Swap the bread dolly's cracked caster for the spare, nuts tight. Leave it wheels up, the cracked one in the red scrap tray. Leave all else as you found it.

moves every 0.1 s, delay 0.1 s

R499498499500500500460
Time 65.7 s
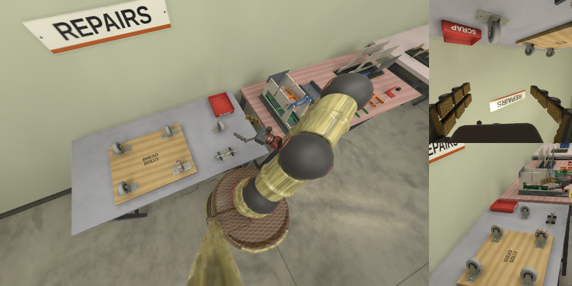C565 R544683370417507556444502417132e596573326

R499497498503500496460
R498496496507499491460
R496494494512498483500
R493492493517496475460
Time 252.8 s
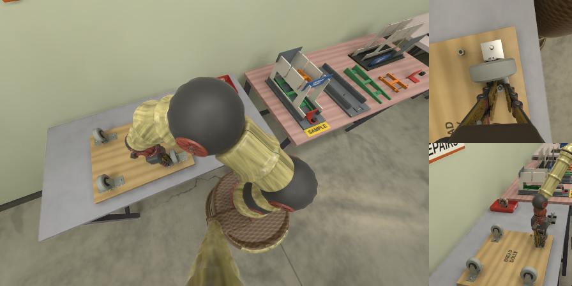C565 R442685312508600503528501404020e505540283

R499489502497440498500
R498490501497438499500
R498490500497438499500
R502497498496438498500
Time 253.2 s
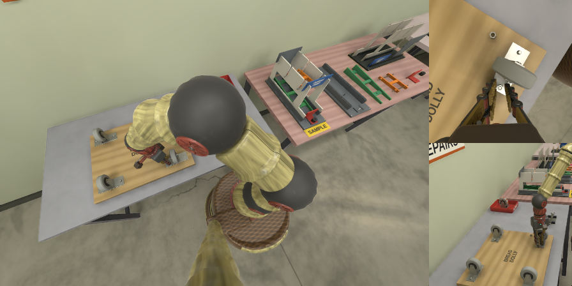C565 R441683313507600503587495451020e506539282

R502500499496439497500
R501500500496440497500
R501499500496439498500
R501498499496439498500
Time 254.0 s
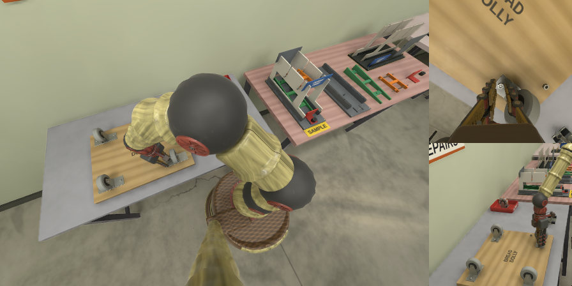C565 R441683313507600503531495595020e505538283

R501499499496439497500
R500498498496439497500
R500498498496439498500
R500498499496440498500
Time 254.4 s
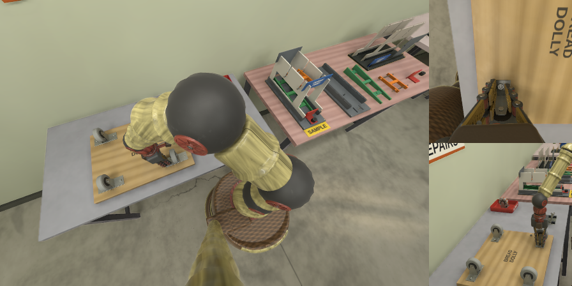C565 R441683313508600503446502584020e504539283

R501499500496440498500
R501499500496439498500
R502498500496439498500
R503498499496440498500
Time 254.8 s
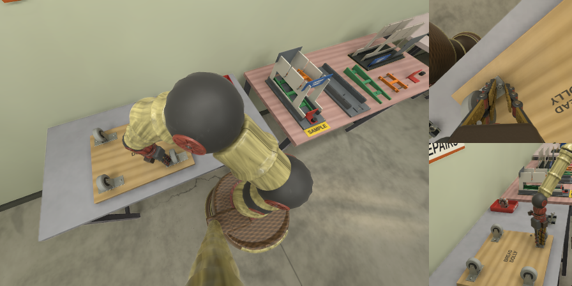C565 R440683313508600503401507513020e504538283

R503498499496446498500
R502498499497456499500
R501498500498474499500
R501498500500490500500
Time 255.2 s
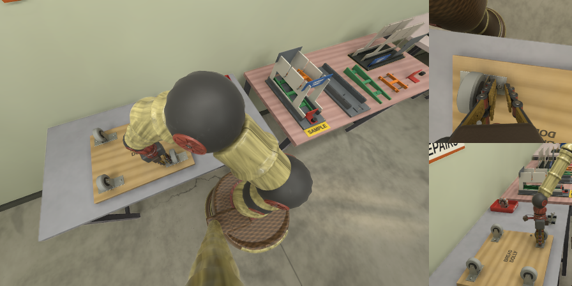C565 R441683313508600503420508440020e504538283

hold
R501498499500500500500
hold
hold
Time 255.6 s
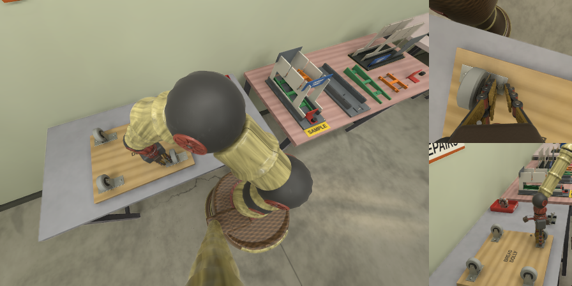C565 R441683313508600504426508433020e504538283

R501499500501517501500
R502499500503534502500
R502498499503542502500
R501499499503540502500
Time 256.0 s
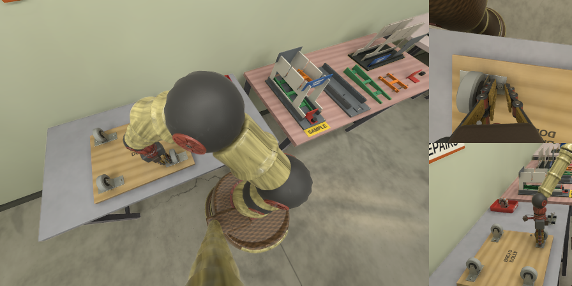C565 R441683313508600503412508452020e504538283

R501503499502526501500
R501507499501510500480
R501505499
R501501500
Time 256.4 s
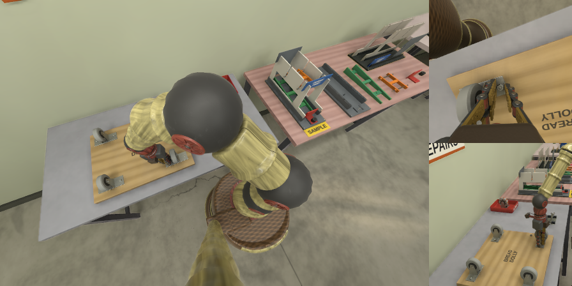C565 R441685313508600504401508489020e503539283

hold
hold
hold
hold
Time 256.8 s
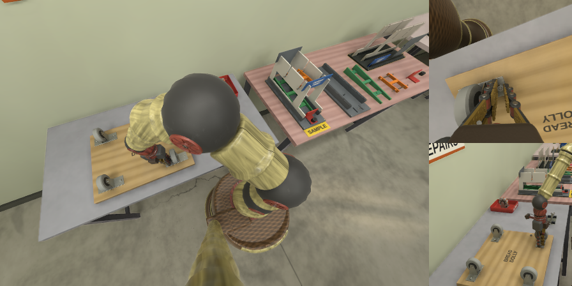C565 R441685313508600504401508489014e503539284

hold
R501498499500503501500
R501498499501518501500
R501498499502536502500
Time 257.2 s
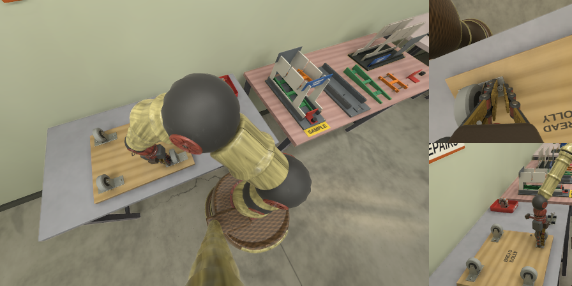C565 R441685313508600504401508490013e503539284

R501498499503550502500
R501498499504557503500
R501498499505560503500
R501498499505561503500
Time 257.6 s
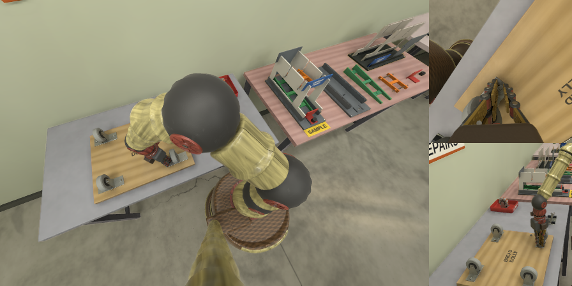C565 R441685313508600503415505552013e503539284

R501498499505561503500
R501498499504561503500
R501498499505561503500
R501498499505561502500
